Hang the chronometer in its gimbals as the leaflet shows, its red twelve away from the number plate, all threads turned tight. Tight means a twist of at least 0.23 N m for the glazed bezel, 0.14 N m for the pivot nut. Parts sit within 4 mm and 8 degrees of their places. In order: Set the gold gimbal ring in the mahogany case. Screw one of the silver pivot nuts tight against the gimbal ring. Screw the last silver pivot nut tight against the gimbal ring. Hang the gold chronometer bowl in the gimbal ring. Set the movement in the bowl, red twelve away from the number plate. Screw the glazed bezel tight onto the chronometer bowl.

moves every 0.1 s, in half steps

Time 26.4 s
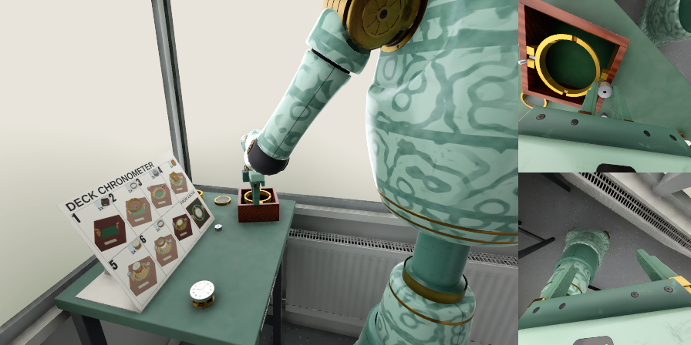C521 R627595442500600500588500547110e659558380 L492611459499600501506501400022e501545387

L501498502500618500500
L502498500500620500500
L500498500500618500500
L500498500500610500500
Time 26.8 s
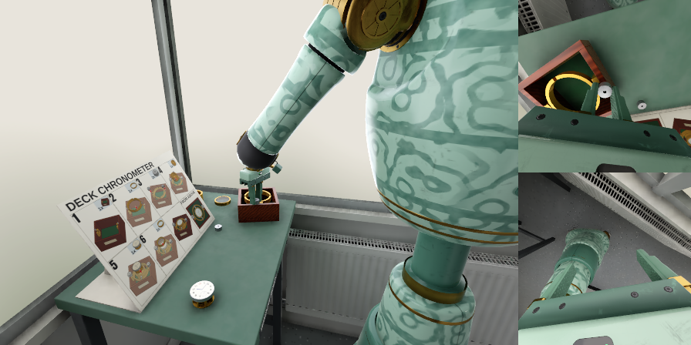C521 R627595442500600500588500547110e659558380 L492611459499600501427500431022e495541387

L500498500500572500500
L500498500500526500500
hold
hold
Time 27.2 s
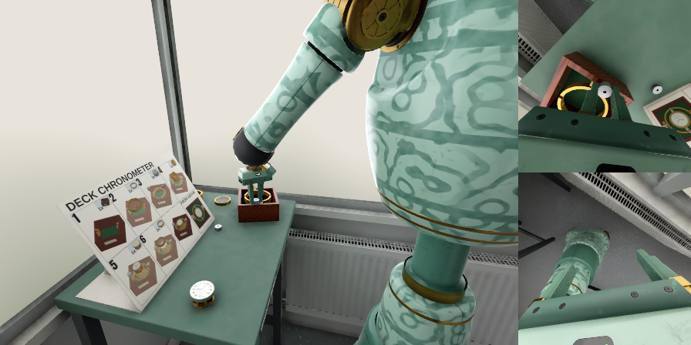C521 R627595442500600500588500547110e659558380 L492611459500600501409500458022e494540388

L500498500500450500513e515508499
L500498500500400500500
L500500498500380500500
L500502498500382500500
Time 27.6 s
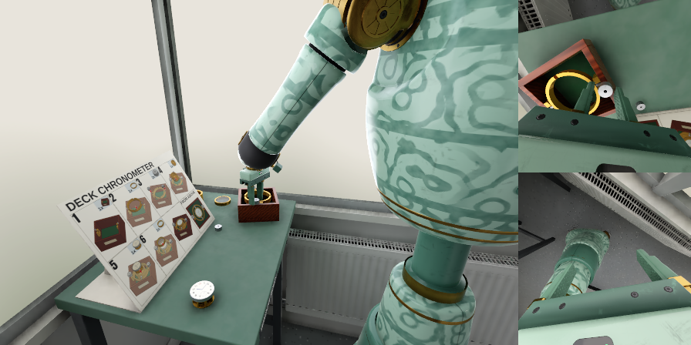C521 R627595442500600500589500547110e659558380 L492611459500600501447501415035e497542387

L500500498500380500500
L500500498500380500500
L500500498500378500500e532518503
L500500500498380500500
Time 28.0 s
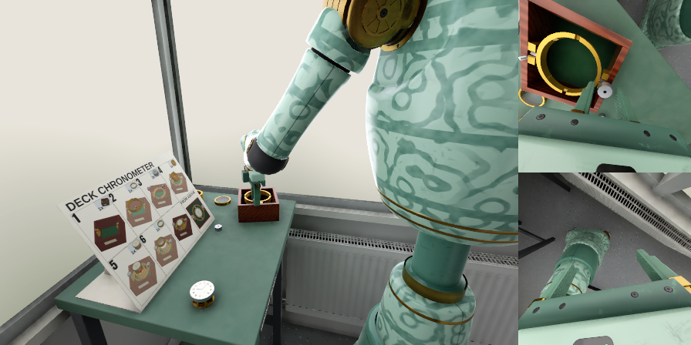C521 R627595442500600500588500547110e659558380 L492611459500600501533501406035e503545387

L502498500498382500500
L500498500500380502500
L500500498500380502500
L500500498500382500500
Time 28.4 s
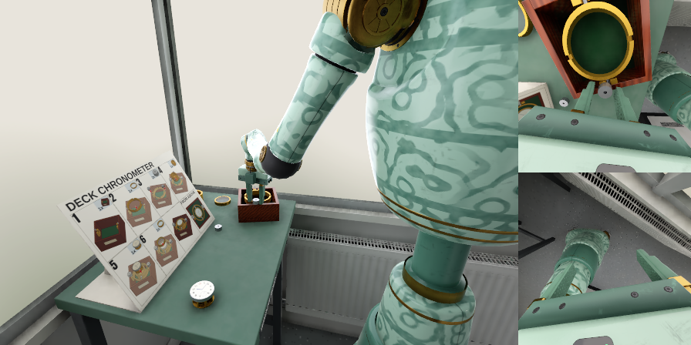C521 R627595442500600500588500547110e659557380 L492611459500600501594501467035e510548388

L502500500500382500500
L502500500500380500500
L500500500500382500500
L500500500500380502500
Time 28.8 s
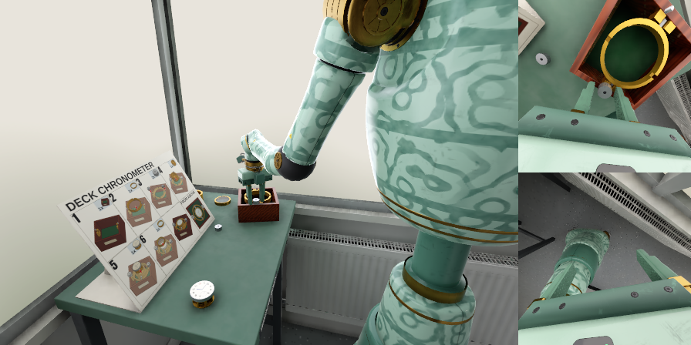C521 R627595442500600500588500547110e659557380 L492611459500600501585499552035e518551391

L502498500500380502500
L502498500500382500500
L500500500500382500500
L500500500500388500500
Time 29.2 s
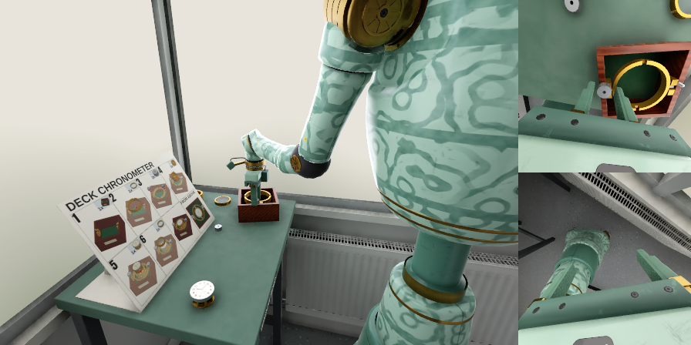C521 R627595442500600500588500547110e659557380 L492611459500600501512499599035e528551395

L500500500500430502500
L500498500500480502477
L500498500500544500500
L500498500500594500500
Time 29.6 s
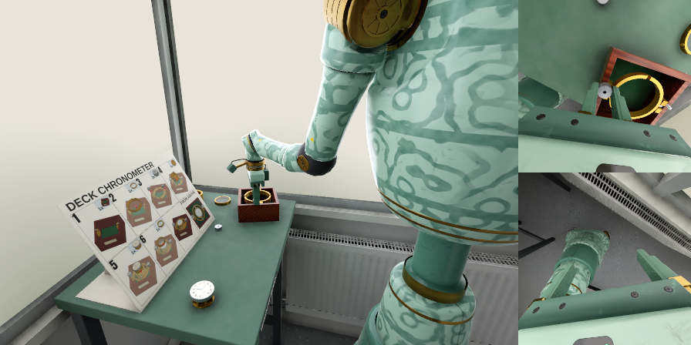C521 R627595442500600500588500547110e659558380 L492611459500600501495499600023e530550396

L500498500500618500500e455506475
L500498500500622500500
L498498500500624500500
L498498501500622500500
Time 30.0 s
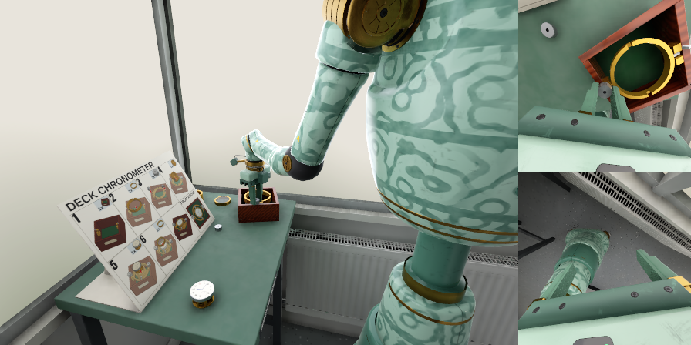C521 R627595442500600500588500547110e659558380 L493611459500600501573500568022e521551392

L498498501500622500500
L500498502500620500500
L500498502500622500500
L500498502500622500500
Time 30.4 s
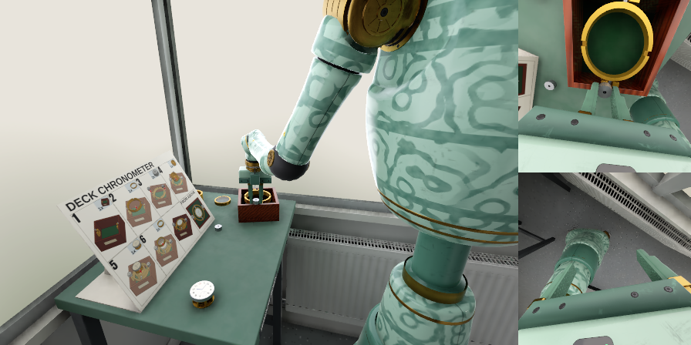C521 R627595442500600500588500547110e659558380 L492611459500600501599500486022e512549389

L500498502500624500500
L500498502500622500500
L500498502500622500500
L500498502500622500500
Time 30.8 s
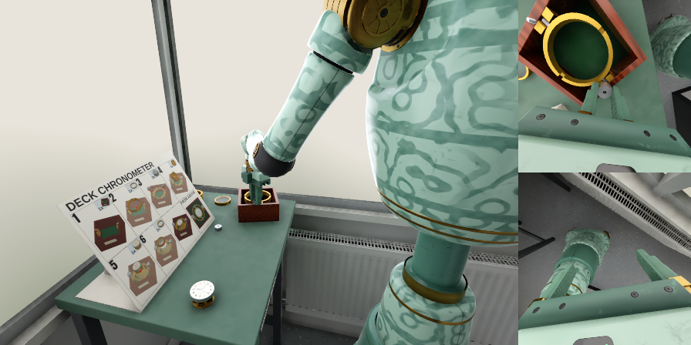C521 R627595442500600500588500547110e659558380 L492611459500600501550501414022e504546387

L500498500500622500500
L500498500500622500500
L500498500500620500500
L500498500500620500500
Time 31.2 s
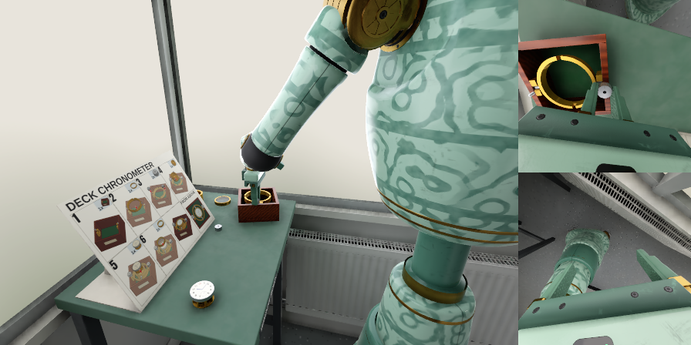C521 R627595442500600500588500547110e659558380 L492611459500600501464501407022e498543387

L500498500500620500500
L500498500500612500500
L500498500500572500500e495496503
L500498500500526500500
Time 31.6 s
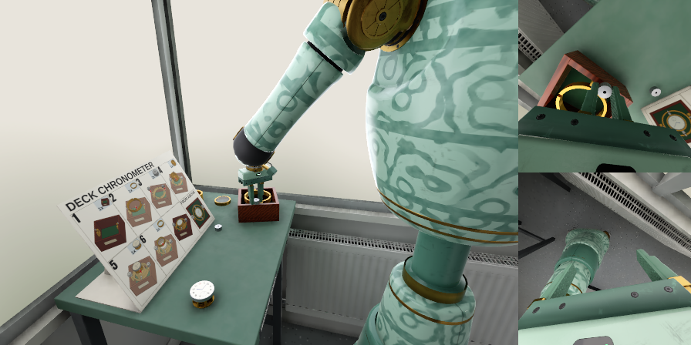C521 R627595442500600500588500547110e659558380 L493612459500600501410500456022e494540388

hold
hold
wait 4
L500496500500452500513
L500496500500402500500
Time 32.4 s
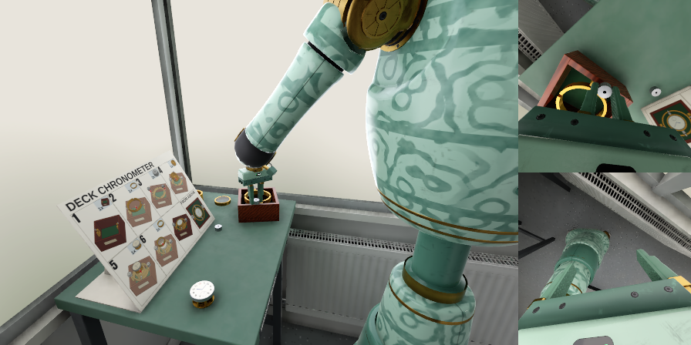C521 R627595442500600500588500547110e659558380 L492611459500600501416501446036e495541388

L500498498500382500500
L502502499498382500500
L500500500498380500500
L500500500500380500500e529518501
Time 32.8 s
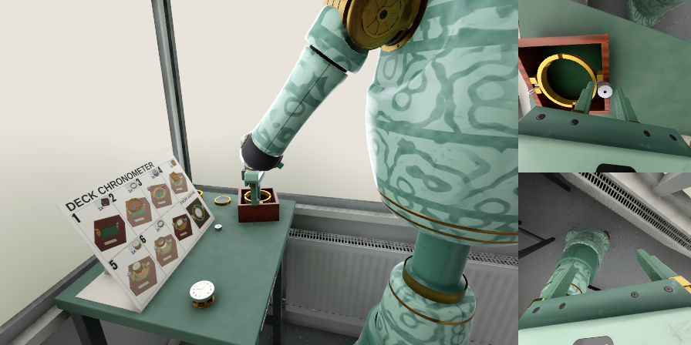C521 R627595442500600500588500547110e659558380 L492611459500600501489501401035e499543388

L500500498500382502500
L502500499500380502500
L500500500500380502500
L500500500500382500500
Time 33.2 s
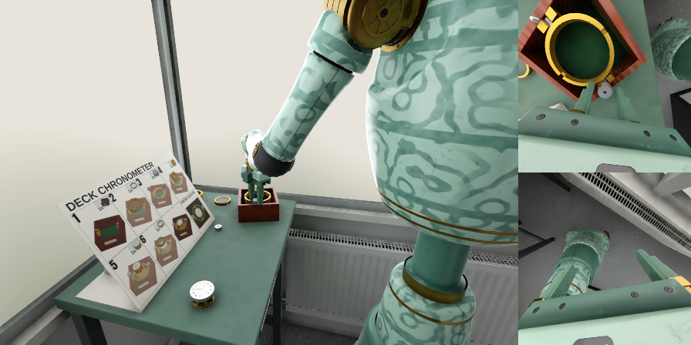C521 R627595442500600500588500547110e659558380 L492611459499600501571501429035e505547388

L500500498500380500500
L502500499500380500500
L502500500500382500500
L500498500500380500500
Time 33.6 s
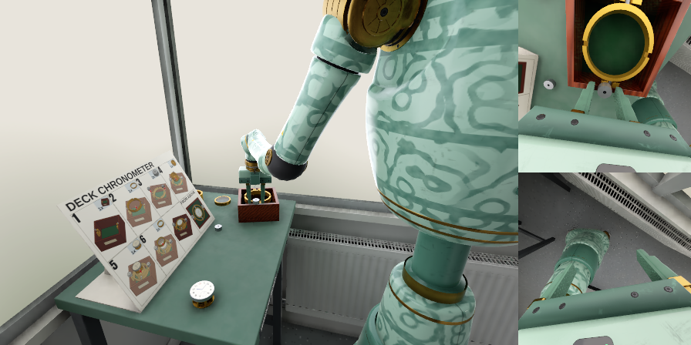C521 R627595442500600500588500547110e659558380 L493611459500600501599500510035e513550389

L500498500500380500500
L500500500500382500500
L500500500500380502500
L502500500498380501500
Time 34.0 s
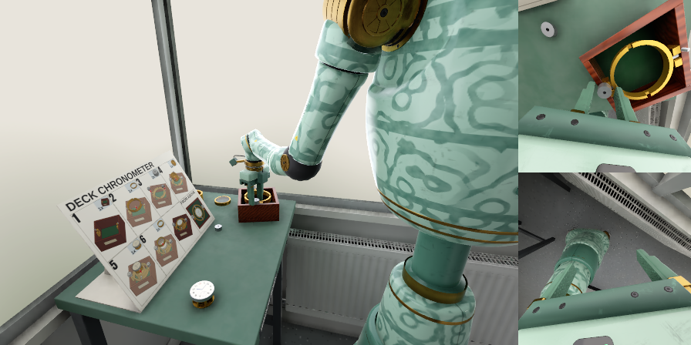C521 R627595442500600500588500547110e659558380 L492611459500600501555499584035e522551392

L502498500500380500500
L500498500500390500500
L500500498500430502500
L500500500500482502477
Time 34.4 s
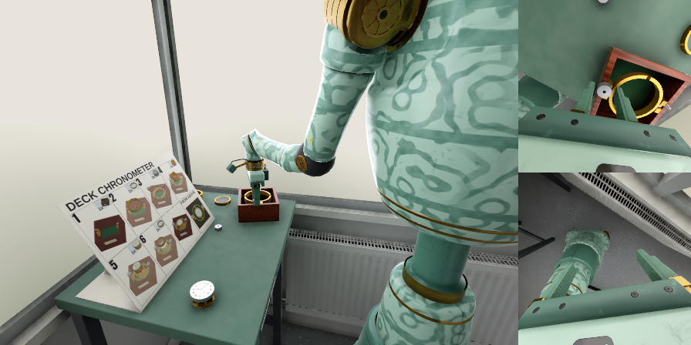C521 R627595442500600500588500547110e659558380 L493611459500600501483499599035e531550397

L500498500500544500500
L500498500500594500500
L500498500500618500500
L500498500500622500500
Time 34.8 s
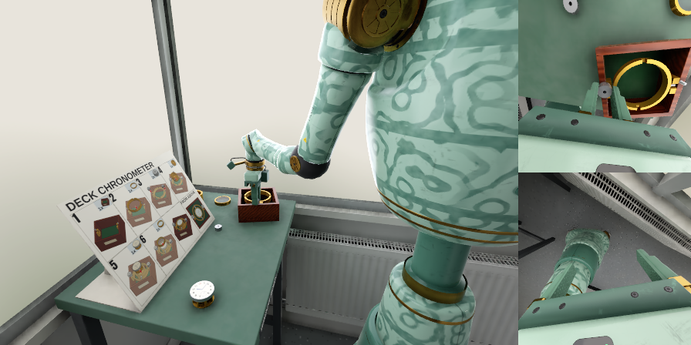C521 R627595442500600500588500547110e659558380 L493611459500600501537499593023e526551394

L500498502500622500500e450498478
L500498502500620500500
L500498502500620500500
L500498502500620500500
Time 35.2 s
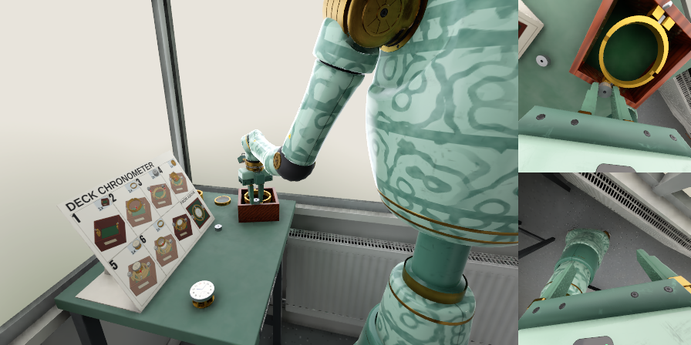C521 R627595442500600500588500547110e659558380 L493611459500600500596500529023e516550390

L500498502500620500500
L500498502500620500500
L500498502500620500500
L500498502500620500500
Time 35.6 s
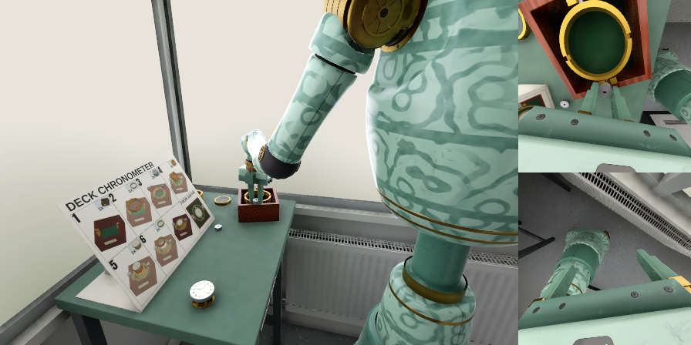C521 R627595442500600500588500547110e659558380 L492611459499600501582501443023e507548388

L500498502500620500500
L500498502500620500500
L500498502500620500500
L500498500500620500500
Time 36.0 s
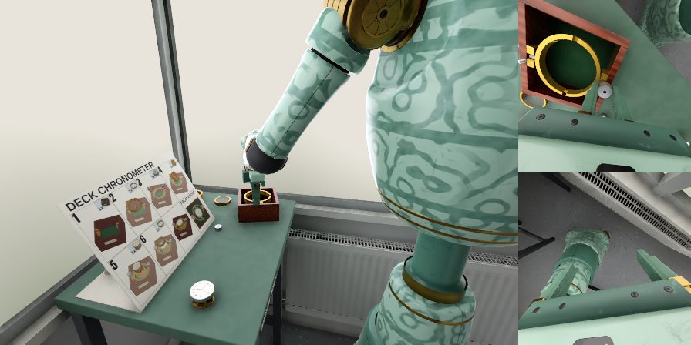C521 R627595442500600500588500547110e659558380 L492611459499600501508501400023e500544387

L500498500500620500500
L500498500500620500500
L500498500500622500500e485488505
L500498500500614500500
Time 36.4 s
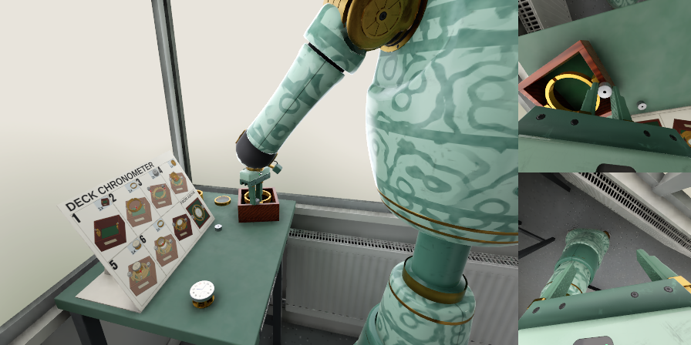C521 R627595442500600500589500547110e659558380 L493612459500600501427501432023e495541387

L500498500500570500500
L500498500500524500500
hold
hold
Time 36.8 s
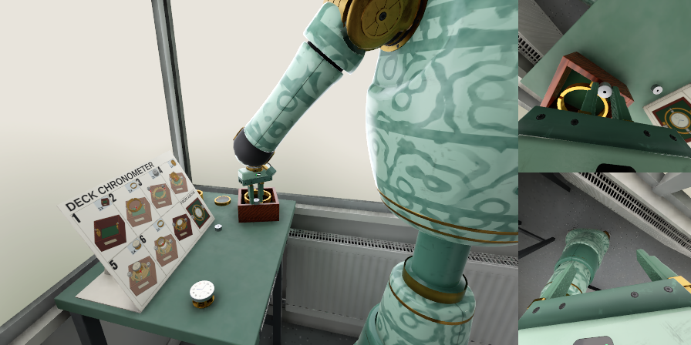C521 R627595442500600500588500547110e659558380 L493612459500600501409500458023e494540388

L500498500500450500513
L500498500500400500500
L500500498500382500500
L500500498498382500500
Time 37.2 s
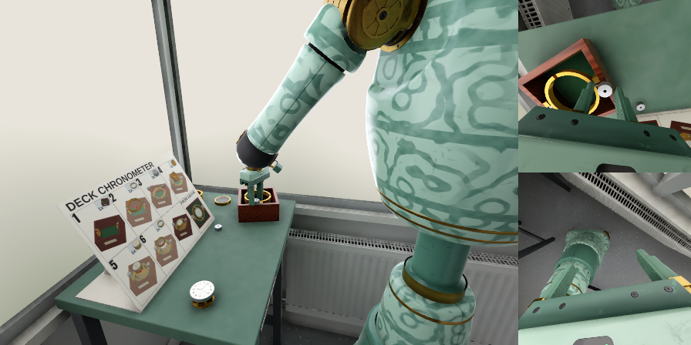C521 R627595442500600500588500547110e659558380 L492611459500600501448501415036e496542387

L500500500498382500500e527518500
L500500500500380500500
L500500498500382502500
L500500498500380502500
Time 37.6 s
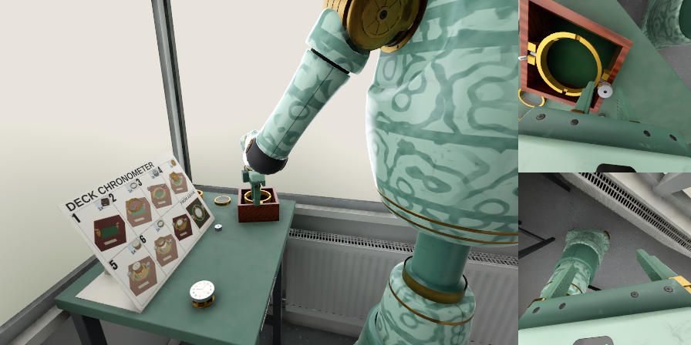C521 R627595442500600500588500547110e659558380 L492611459500600501533501406036e502545387

L502500500500380500500
L502500500500380500500
L500500500500380500500e541514508
L500500500500382500500
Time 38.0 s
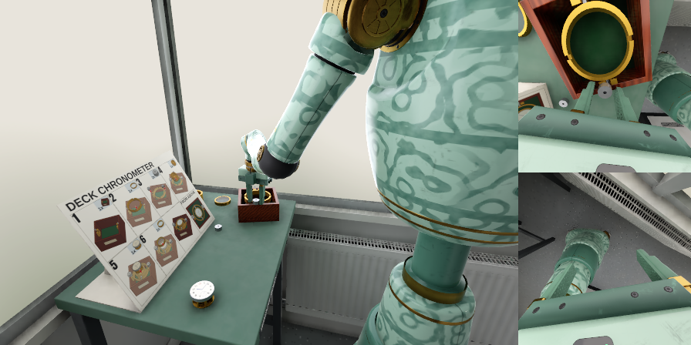C521 R627595442500600500588500547110e659558380 L492611459500600501594500467036e509548388

L502500499500380500500
L500500498500380502500
L500498500498382501500
L500498500500382500500
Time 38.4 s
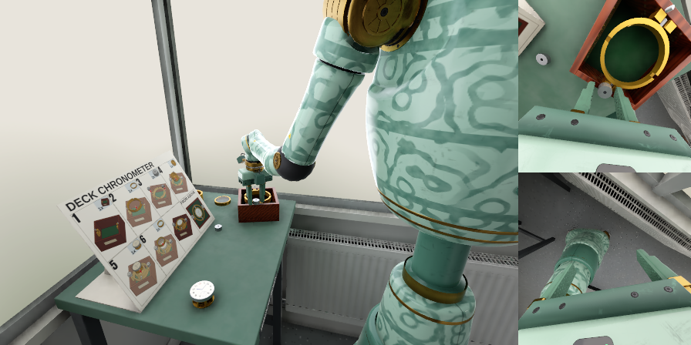C521 R627595442500600500588500547110e659558380 L492611459500600501586500552036e518551391

L502500500500380500500
L500500500500380500500
L500498500500380502500
L500498500500390502500
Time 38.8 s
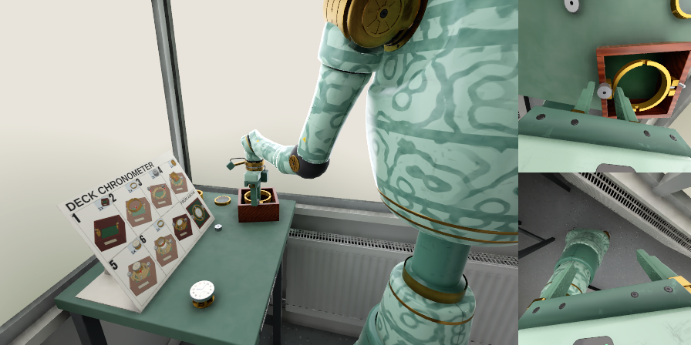C521 R627595442500600500588500547110e659558380 L492611459500600501513499599036e527551395

L502500500500430500500e520498511
L502500500500482500476
L498498500500544502500
L498498500500594500500
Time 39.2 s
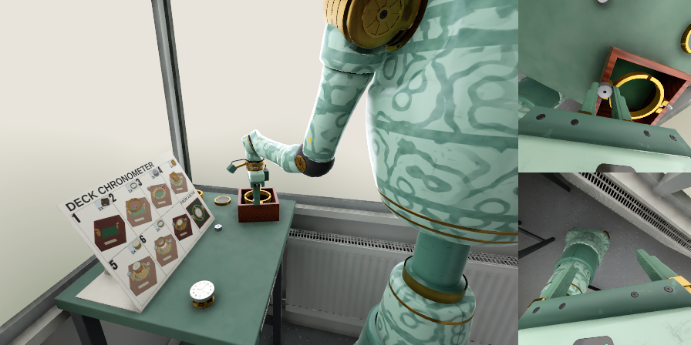C521 R627595442500600500588500547110e659558380 L493612459500600501495499600023e529551396

L498498500500616500500
L498498501500622500500
L498498501500622500500e450498478
L498498501502622500500
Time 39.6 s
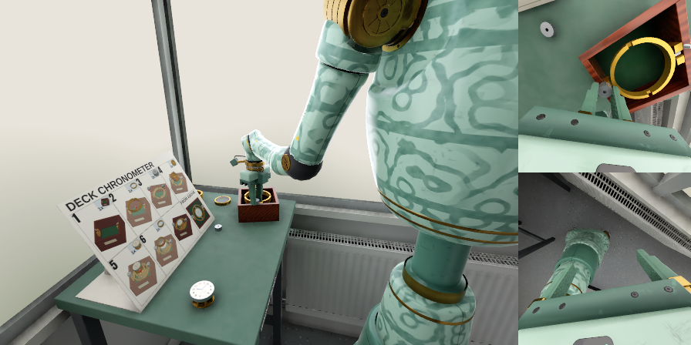C521 R627595442500600500588500547110e659558380 L493612459500600500573500568022e520551391

L498498501502622500500
L500498502502622500500
L500498502500622500500
L500498502500620500500
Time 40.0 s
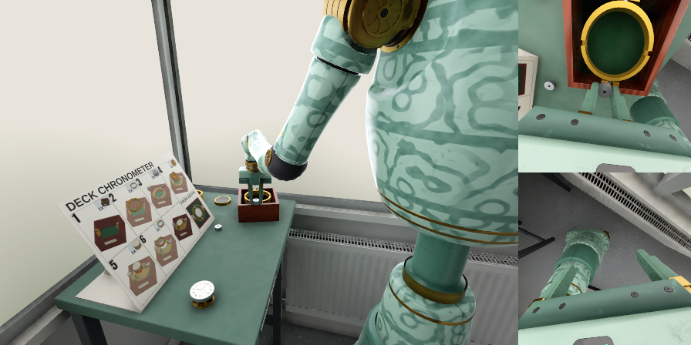C521 R627595442500600500588500547110e659558380 L492612459500600500599500485022e511549388

L500498502500622500500
L500498502500622500500
L500498502500620498500
L501498502500620498500
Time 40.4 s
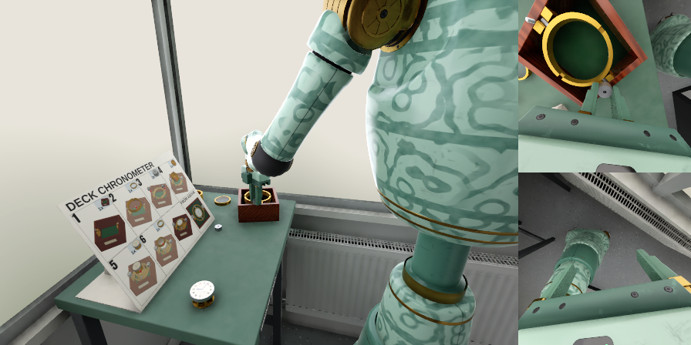C521 R627595442500600500588500547110e659558380 L492612459499600501550501413022e503546387

L501498502500620500500
L502498500500620500500
L502498500500620500500
L502498500500620500500
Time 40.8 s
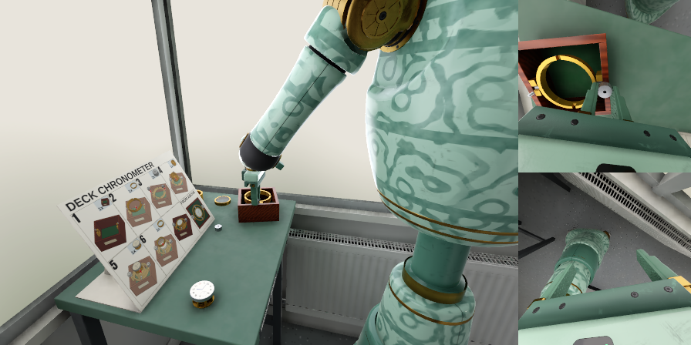C521 R627595442500600500588500547110e659558380 L492612459499600501464501407022e497542387

L500498500500620500500
L500498500500612500500e489490504
L500498500500572500500
hold
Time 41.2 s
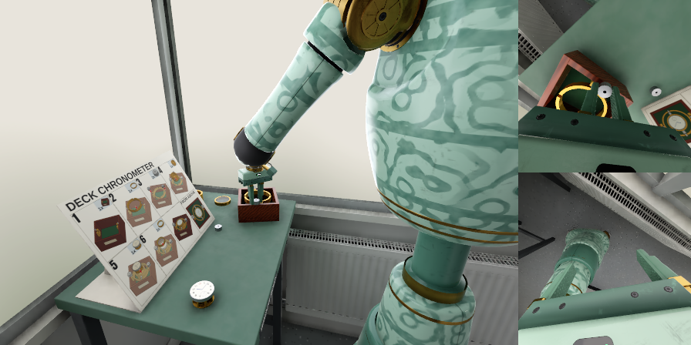C521 R627595442500600500589500547110e659558380 L492612459500600501410500456022e494540388

hold
L500498498500500500500
hold
L500498498500492500513
L500498498500450500500
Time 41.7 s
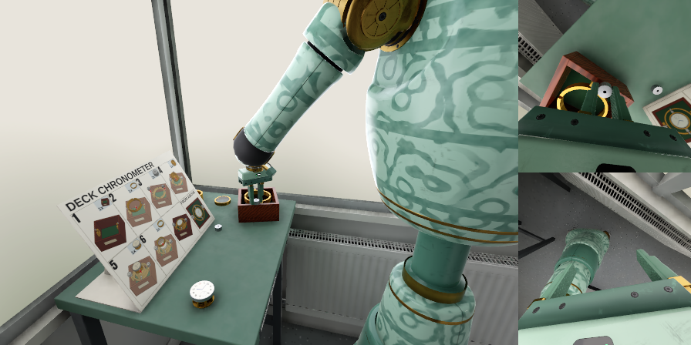C521 R627595442500600500588500547110e659558380 L492612459500600501410500456027e494540388

L500498500500406500500
L500500500500386500500
L500500500500380500500
L500500498500382500500
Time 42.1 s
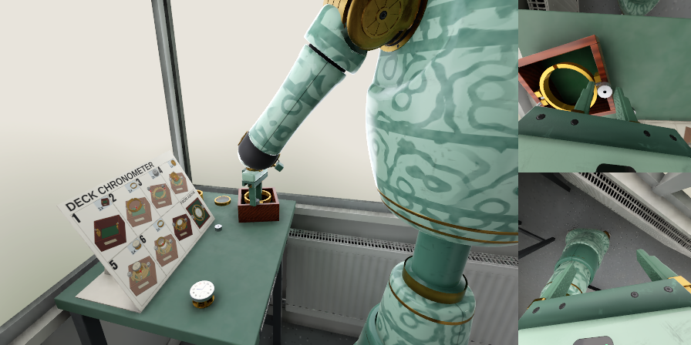C521 R627595442500600500588500547110e659558380 L492612459500600501467501405035e497542387

L502500499500380500500e529518501
L502500500500380500500
L500500500500382500500
L500500500500380500500
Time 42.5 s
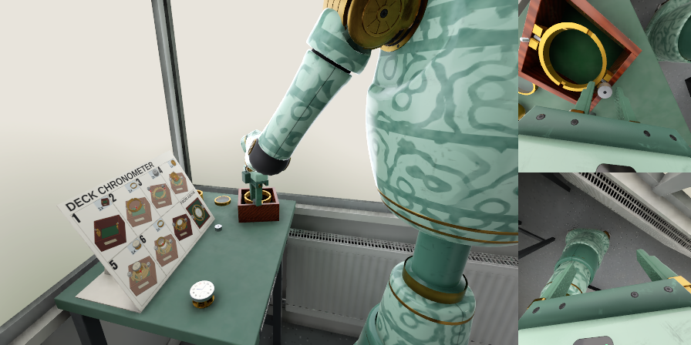C521 R627595442500600500588500547110e659558380 L492612459500600501553501415035e503546387

L500500500500380500500
L500500498498380500500
L500500498498380500500
L502500500500380500500
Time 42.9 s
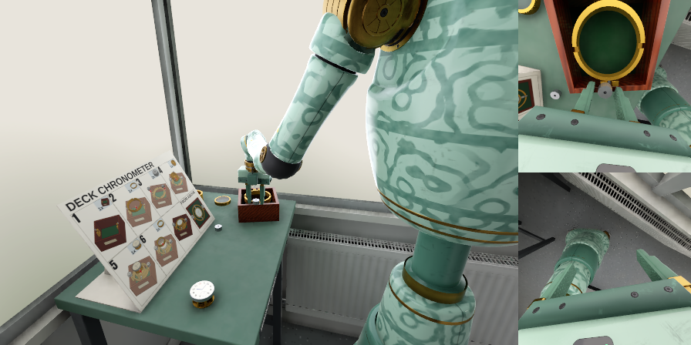C521 R627595442500600500588500547110e659558380 L492612459500600501599500488035e510549388

L502498500500382502500
L502498500500380502500
L500498500500380500500
L500500500500380500500
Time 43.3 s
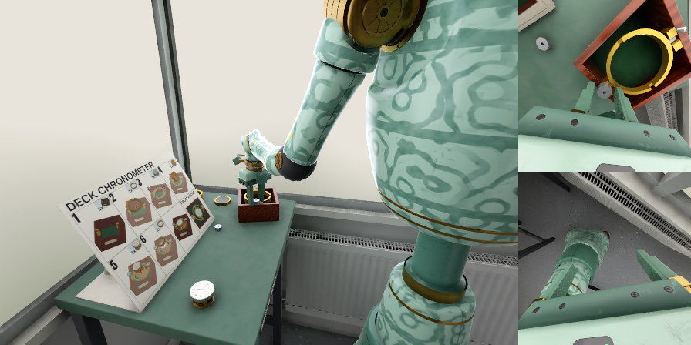C521 R627595442500600500588500547110e659558380 L492612459500600501571499570035e519551391

L500500500500390502500
L500500498500430502500
L500498500500482500477
L500498500500546500500
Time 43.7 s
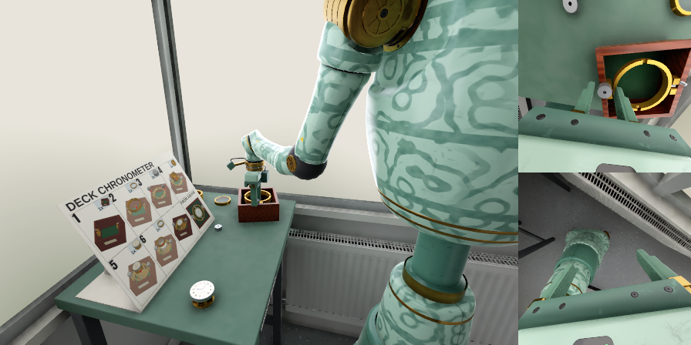C521 R627595442500600500588500547110e659558380 L492612459500600501527499596035e524551393

L500498500500594500500
L500500500500616500500
L500500500500620500500
L500500500500622500500
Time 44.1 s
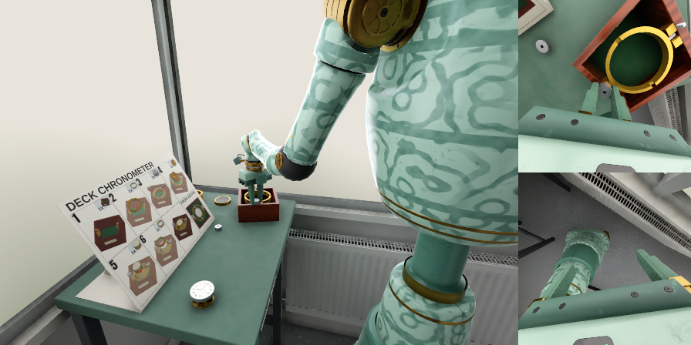C521 R627595442500600500588500547110e659558380 L492612459500600501587500549022e517550390

L500500500500620500500
L500500500500620500500
L500500500500618500500
L500500500500620500500
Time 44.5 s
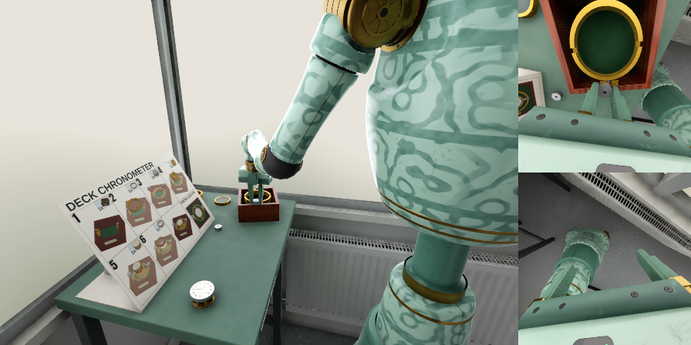C521 R627595442500600500588500547110e659558380 L493612459500600501593501463022e508548388

L500500500500620500500
L500500500500618500500
L500500500500622500500
L500500500500622500500
